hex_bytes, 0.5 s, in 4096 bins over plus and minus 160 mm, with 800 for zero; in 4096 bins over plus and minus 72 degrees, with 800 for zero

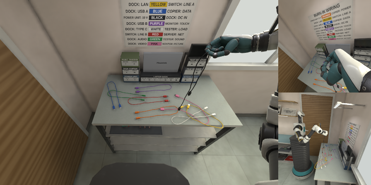R 281 225 428, -81 58 -10, -12 0 99, 0, tips 18 39 107, 19 50 108, 7 45 63, -10 43 56, -22 42 51. Base. Head 1 46. Camera 1499, 0 73 68, 100 0 0

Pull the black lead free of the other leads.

7EE80B7F7800800800FFF800800800800800800800800800800800800800800800800800800800800
